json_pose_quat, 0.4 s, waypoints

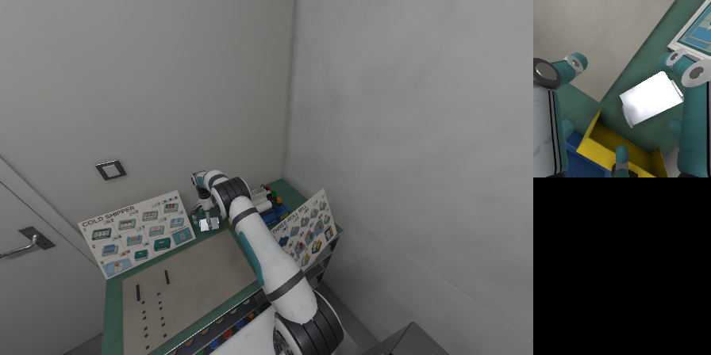R 731 38 133, -12 4 -99, 94 -31 -13, 126, tips 0 -71 147, 68 -22 146, 41 57 147, -42 57 147, -67 -22 146. Base. Camera 17 139 905, 67 -44 -60, -55 -83 0
{"arm": {"position": [0.731, 0.038, 0.133], "rotation": [0.054, -0.809, -0.584, 0.037], "gripper": 0.126, "thumb": [0.000, -0.071, 0.147], "index": [0.068, -0.022, 0.146], "middle": [0.041, 0.057, 0.147], "ring": [-0.042, 0.057, 0.147], "little": [-0.067, -0.022, 0.146]}, "base": [0.000, 0.000, 0.000]}

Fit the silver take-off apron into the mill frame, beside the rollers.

{"arm": {"position": [0.729, 0.065, 0.093], "rotation": [0.057, -0.821, -0.566, 0.039], "middle": [0.042, 0.057, 0.147]}}
